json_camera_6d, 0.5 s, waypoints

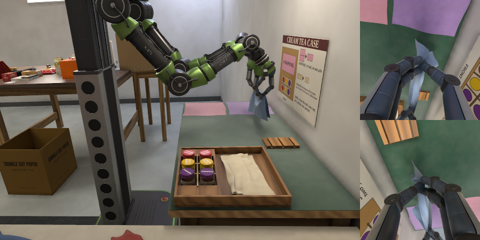R 375 -113 1122, 5 94 35, -98 -1 18, 0, tips 0 1 144, 12 9 146, -12 3 146. L 388 -177 1286, 5 94 35, 100 -5 0, 0, tips 0 8 146, 12 -3 147, -12 -1 146. Base. Camera 487, -5 -93 -35
{"right": {"position": [0.375, -0.113, 1.122], "rotation": [-0.173, 0.352, -0.920, -0.984, -0.014, 0.180], "gripper": 0.000, "thumb": [0.000, 0.001, 0.144], "index": [0.012, 0.009, 0.146], "middle": [-0.012, 0.003, 0.146]}, "left": {"position": [0.388, -0.177, 1.286], "rotation": [-0.012, -0.347, 0.938, 0.999, -0.048, -0.005], "gripper": 0.000, "thumb": [0.000, 0.008, 0.146], "index": [0.012, -0.003, 0.147], "middle": [-0.012, -0.001, 0.146]}, "base": [0.000, 0.000, 0.000]}

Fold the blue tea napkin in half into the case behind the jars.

{"right": {"position": [0.375, -0.122, 1.119], "rotation": [-0.173, 0.352, -0.920, -0.984, -0.016, 0.179], "gripper": 0.000, "thumb": [0.000, 0.020, 0.132], "index": [0.012, -0.007, 0.139], "middle": [-0.012, -0.013, 0.137]}, "left": {"position": [0.388, -0.184, 1.283], "rotation": [-0.012, -0.347, 0.938, 0.999, -0.046, -0.004], "gripper": 0.000, "thumb": [0.000, -0.016, 0.133], "index": [0.012, 0.017, 0.137], "middle": [-0.012, 0.016, 0.137]}, "base": [0.000, 0.001, 0.000]}
